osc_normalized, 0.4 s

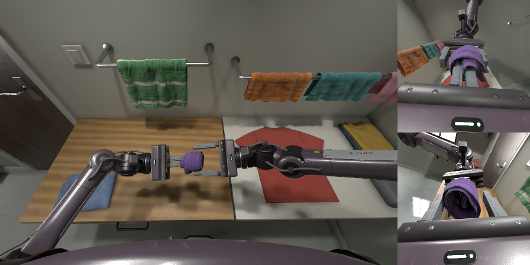R 378 7 1091, 1 99 -14, 91 5 40, 71. L 377 30 1088, -1 -99 14, -90 -5 -43, 4. Base. Head 0 52. Camera 130 0 1554, 61 0 -79, 0 -100 0

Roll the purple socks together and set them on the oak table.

[0.006, -0.015, 0.006, 0.001, -0.194, 0.030, -0.13, 0.000, 0.000, 0.000, 0.000, 0.000, 0.000, 1.00, 0.000, 0.000, 0.000, 0.000, 0.000]
